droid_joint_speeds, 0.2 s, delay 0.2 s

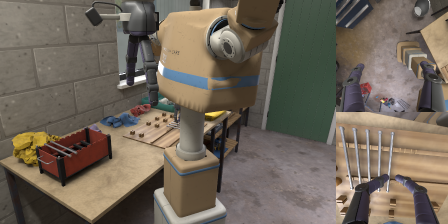R joints -23 68 -119 76 50 -11 53, -195 -536 85, 0 0 -100, 77 64 0, 13, tips 0 -15 146, 0 15 146. L joints 157 42 -135 110 -83 44 -129, 319 360 560, 0 0 -100, 0 -100 0, 126, tips 0 75 146, 0 -74 147. Torso joints 725. Base. Camera 448 796 672, -37 -87 -34, -92 39 1

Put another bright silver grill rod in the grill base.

[-0.01, -0.01, 0.00, -0.01, 0.00, 0.00, 0.00, 0.90, 0.000, 0.000, 0.000, 0.000, 0.000, 0.000, 0.00, 0.00, 0.00, 0.00, 0.00, 0.00, 0.00, 0.00, 0.000, 0.000, 0.000, 0.000, 0.000, 0.000, 0.000, 0.000, 0.000, 0.00]
